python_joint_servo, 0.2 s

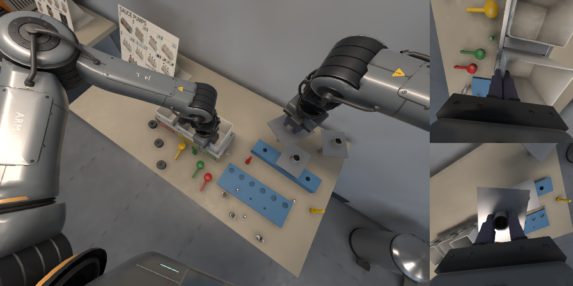R joints 118 22 -118 98 -72 14 13, 533 -143 304, 15 -8 -99, -50 -86 0, 31. L joints 103 26 -122 110 -61 1 66, 439 126 158, 3 -1 -100, 97 -26 3, 7. Torso joints 427. Base. Head 19 69. Camera 213 18 784, 34 12 -93, 32 -95 0
right.servo_j([2.062, 0.390, -2.062, 1.712, -1.257, 0.239, 0.225])
right.gripper.move(0.031)
left.servo_j([1.803, 0.450, -2.124, 1.913, -1.064, 0.022, 1.158])
left.gripper.move(0.007)
torso.move(0.427)
base.move(0.000, 0.000, 0.000)
head.move(0.330, 1.197)

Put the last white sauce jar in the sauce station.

right.servo_j([2.066, 0.390, -2.060, 1.711, -1.260, 0.243, 0.223])
right.gripper.move(0.022)
left.servo_j([1.764, 0.428, -2.163, 1.881, -1.016, -0.014, 1.146])
left.gripper.move(0.000)
torso.move(0.425)
head.move(0.329, 1.195)
